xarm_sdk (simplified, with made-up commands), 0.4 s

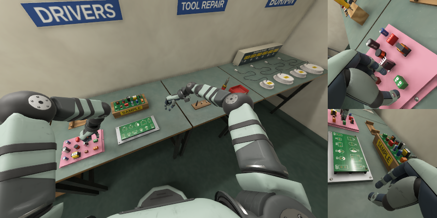R 600 -107 106, -32 30 -90, 48 87 12, 4, tips 13 27 104, 13 51 106, 6 37 62, -9 34 55. L 478 353 60, 0 -1 -100, 24 -97 1, 21, tips 13 -16 104, 13 -62 105, 6 -37 62, -9 -34 55. Base. Camera 135 -12 651, 65 -10 -76, -14 -99 0
right.set_servo_cartesian([599.6, -107.3, 106.4, 172.5, -25.1, 154.1])
right.set_gripper_position(44)
right.move_thumb(13.2, 27.4, 104.4)
right.move_index(13.3, 51.5, 105.6)
right.move_middle(5.6, 36.9, 61.9)
right.move_ring(-8.7, 33.7, 54.9)
left.set_servo_cartesian([477.8, 353.4, 59.6, 179.3, 0.2, 14.0])
left.set_gripper_position(222)
left.move_thumb(12.5, -15.8, 103.9)
left.move_index(13.1, -62.0, 105.0)
left.move_middle(5.6, -36.9, 62.1)
left.move_ring(-8.7, -34.1, 55.2)
base.move(0.0, 0.0, 0.0)

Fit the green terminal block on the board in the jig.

right.set_servo_cartesian([598.8, -107.0, 107.3, 172.5, -25.0, 154.1])
right.set_gripper_position(45)
right.move_thumb(13.3, 27.2, 104.5)
right.move_index(13.2, 51.6, 105.6)
right.move_middle(5.6, 36.3, 61.6)
right.move_ring(-8.7, 33.7, 55.0)
left.set_servo_cartesian([479.3, 355.6, 44.6, 179.9, -0.2, 14.5])
left.set_gripper_position(224)
left.move_thumb(12.6, -15.6, 103.9)
left.move_index(13.1, -62.1, 105.0)
left.move_middle(5.6, -36.7, 61.4)
left.move_ring(-8.7, -33.9, 54.8)
